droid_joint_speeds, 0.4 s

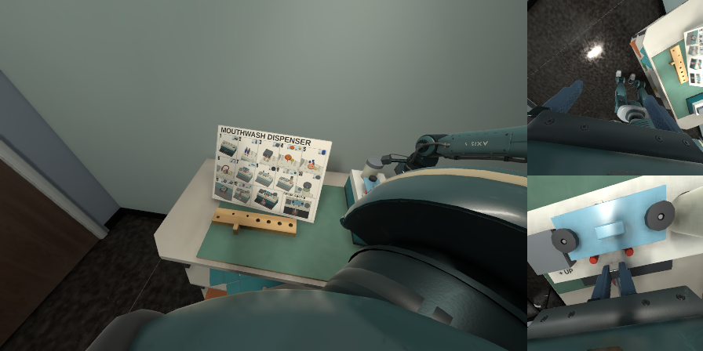R joints 53 114 -92 89 -71 55 107, 168 -664 150, 0 1 -100, 66 -75 0, 16. L joints -16 146 43 76 142 -110 26, 392 278 620, 0 0 -100, 0 -100 0, 110. Torso joints 484. Base. Head -35 42. Camera 97 -48 619, 61 -43 -67, -57 -82 0

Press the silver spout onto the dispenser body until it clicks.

[-0.01, -0.16, -0.17, -0.14, 0.07, -0.17, -0.06, 1.00, 0.00, -0.01, 0.00, 0.02, 0.00, 0.01, 0.00, 0.00, -0.001, 0.000, 0.000, 0.000, 0.00, 0.00]
